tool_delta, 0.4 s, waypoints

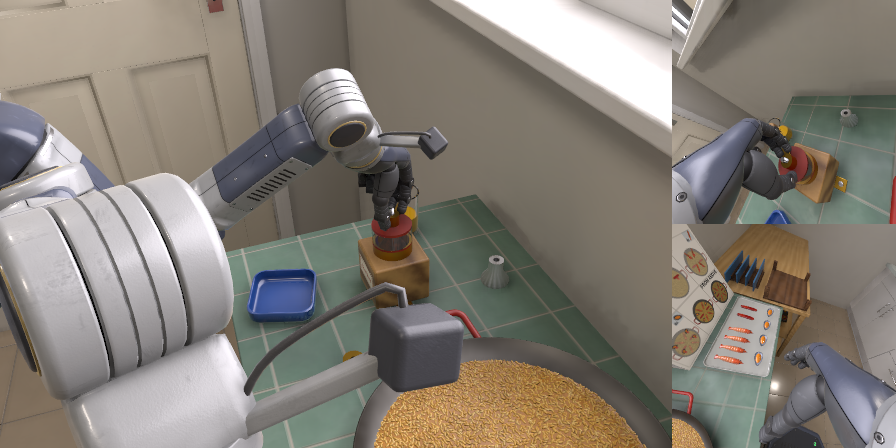R -25 354 94, 25 95 19, 1 19 -98, 96, tips 15 -12 123, 21 106 124, 4 106 125, -13 107 122, -28 104 102. L 36 491 698, -1 100 0, -42 0 -91, 28, tips 15 -26 124, 24 -69 125, 6 -69 125, -10 -41 65, -21 -39 59. Base. Camera 633, -5 58 81, 100 8 0

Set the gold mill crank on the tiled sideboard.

R500500500500500500500 L501500500501500500493t500497500i500504500m500503500r500500500l500500500 B500500500
